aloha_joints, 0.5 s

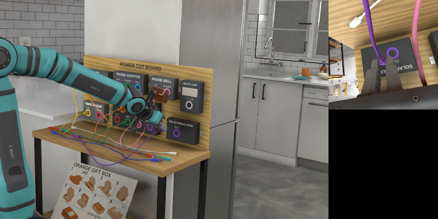R joints 4 -13 127 27 15 -31, 671 -13 110, 79 7 -61, -9 100 0, 10. Camera -525 -1259 545, 68 70 -20, 72 -69 4
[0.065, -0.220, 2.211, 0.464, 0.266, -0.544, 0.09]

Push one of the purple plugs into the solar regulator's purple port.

[0.050, -0.119, 2.210, 1.010, 0.191, -1.114, 0.00]
